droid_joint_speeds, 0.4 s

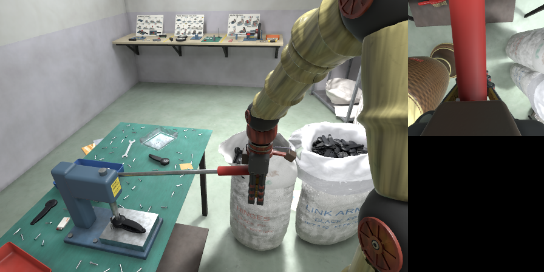R joints 47 3 17 119 -1 41 -66, 321 -319 957, 0 -1 -100, 33 -94 1, 17. Torso joints 165. Base. Camera 123 233 1532, 48 -70 -53, -84 -55 -4

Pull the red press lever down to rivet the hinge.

[0.01, 0.05, 0.04, 0.00, 0.00, -0.09, -0.01, 0.87, -0.001, 0.000, 0.000, 0.000]
